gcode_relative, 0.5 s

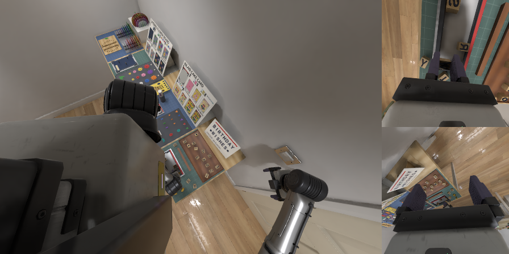R 518 8 1169, 0 0 -100, 0 -100 0, 94. L 38 94 885, -18 38 -91, 90 44 0, 25. Base. Head 85 68. Camera 165 57 1775, 3 37 -93, 100 -9 0

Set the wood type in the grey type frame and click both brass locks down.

T2 G91 G1 X-5.3 Y10.5 Z-10.8 A0.0 B0.0 C0.3 S18.9
